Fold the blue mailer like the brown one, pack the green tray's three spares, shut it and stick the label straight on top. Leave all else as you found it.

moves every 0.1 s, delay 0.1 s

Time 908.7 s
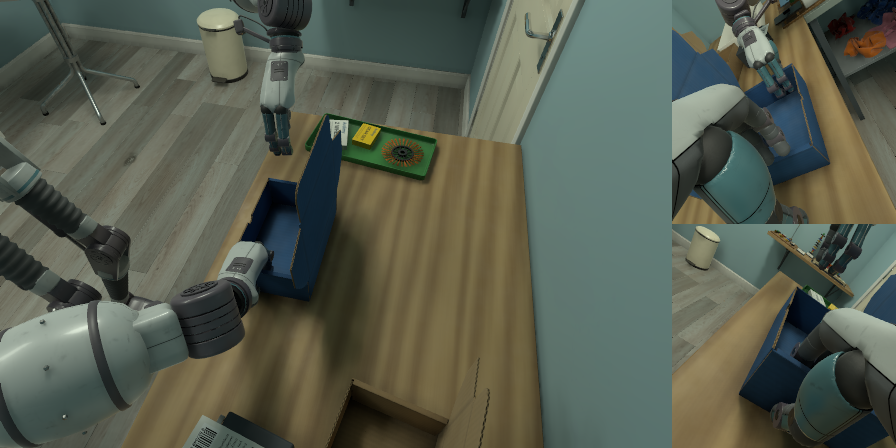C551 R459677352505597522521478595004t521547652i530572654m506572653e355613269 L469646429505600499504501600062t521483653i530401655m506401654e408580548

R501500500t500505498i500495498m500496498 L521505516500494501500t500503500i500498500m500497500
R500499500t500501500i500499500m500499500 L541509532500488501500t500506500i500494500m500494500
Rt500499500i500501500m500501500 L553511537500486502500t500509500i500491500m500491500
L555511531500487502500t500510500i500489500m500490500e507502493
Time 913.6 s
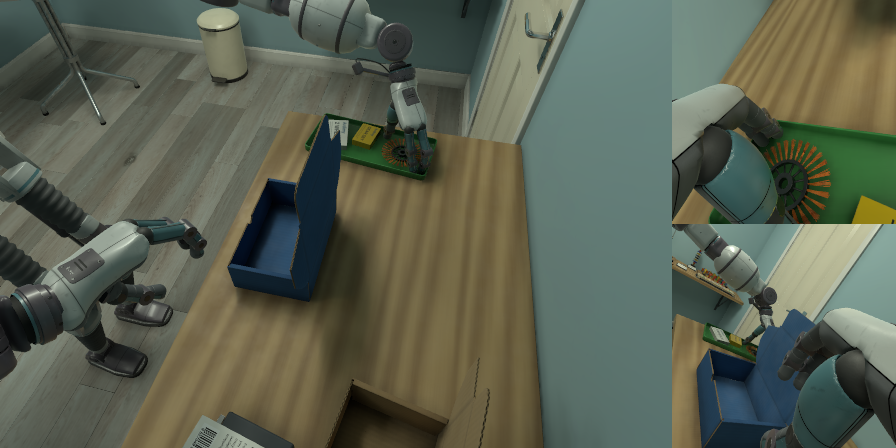C551 R438628331532587538556450566059t521518653i530598654m506598655e307585245 L540676453501600498457502590119t522514652i530371654m506370654e429596512

Li500504500m500506500
Lt500495500i500499499
Lt500495500i500495498m500505500
Lt500501500i500492498m500506500
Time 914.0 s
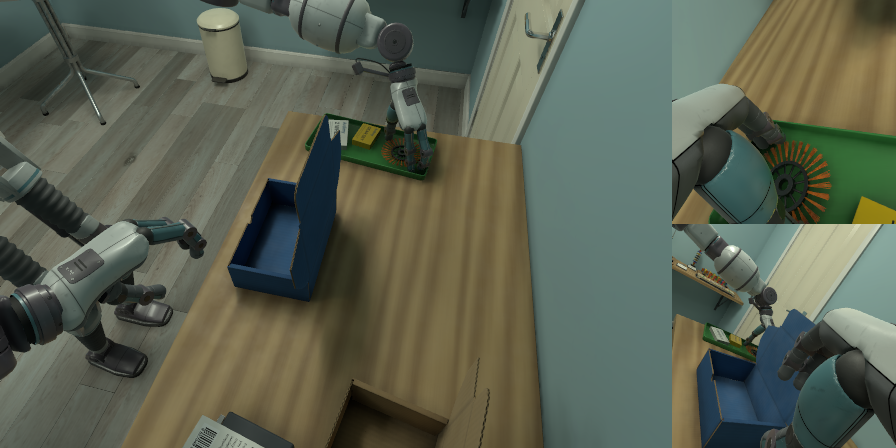C551 R438628331532587538556450566059t521518653i530598654m506598655e307585245 L540676452501600498458502591109t521506653i529381656m506374654e429596512

hold
Lt500501500m500506500
L500502501m500506501
Lm500506501
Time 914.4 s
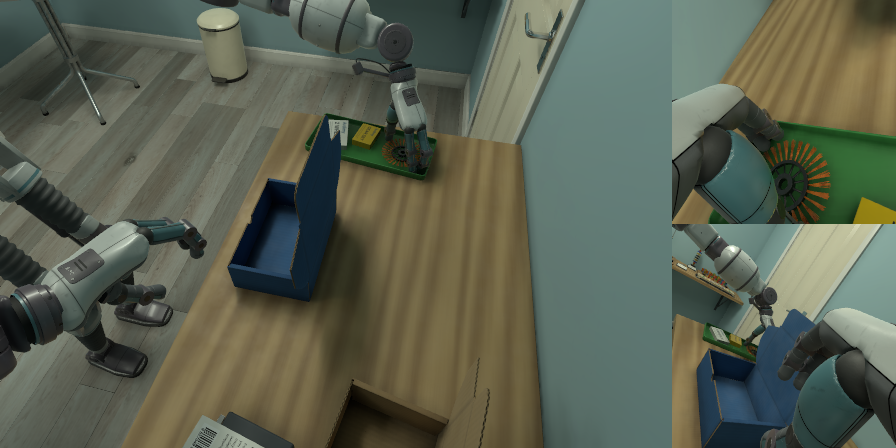C551 R438628331532587538556450566059t521518653i530598654m506598655e307585245 L540676452501600498458502591110t521507653i529373654m506380654e429596512

Lm500506501
hold
Lt500495501i500501500m500501500
Lt500491502i500504501m500502500
Lt500488502i500505501m500503500
Lt500490501
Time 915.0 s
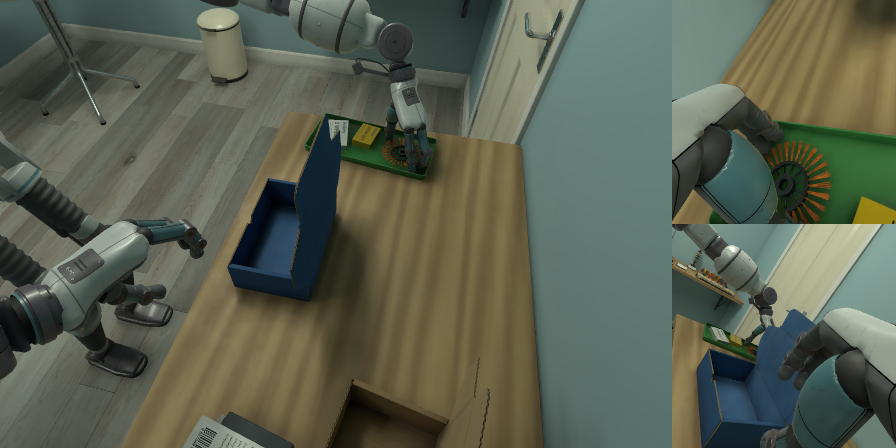C551 R438628331532587538556450566059t521518653i530598654m506598655e307585245 L540676453501600498458502591105t522505654i529379656m506381654e429596512

Lm500505500
hold
Lm500506501
hold
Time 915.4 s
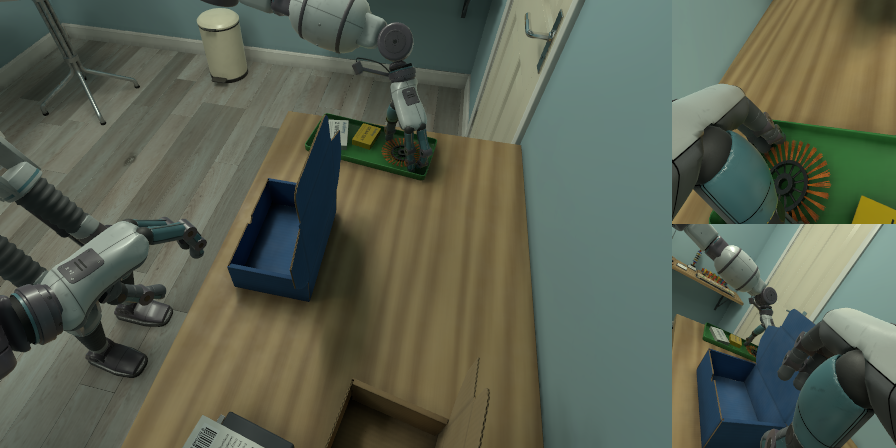C551 R438628331532587538556450566059t521518653i530598654m506598655e307585245 L540676453501600498458502591103t522504653i529381657m506381654e429596512

hold
hold
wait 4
L500501501
L500498500
